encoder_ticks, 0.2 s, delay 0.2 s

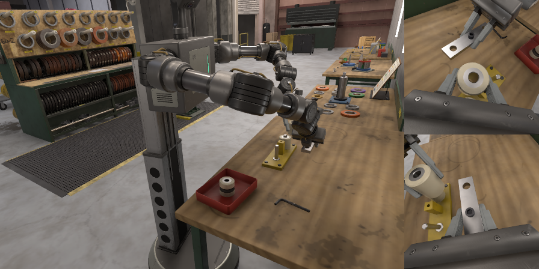R joints 85 21 -111 85 -24 9 -103, 596 4 125, 13 69 -71, 98 -18 0, 34. L joints 87 42 -110 114 -24 -13 -94, 527 100 148, 30 -64 -71, -90 -43 -1, 55. Torso joints 855. Base. Camera 577 -1005 592, -38 83 -40, 92 39 -7
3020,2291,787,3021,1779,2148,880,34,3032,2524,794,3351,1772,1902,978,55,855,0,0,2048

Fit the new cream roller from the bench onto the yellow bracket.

3021,2293,787,3024,1779,2147,880,24,3011,2432,791,3378,1771,1914,923,45,855,0,0,2048
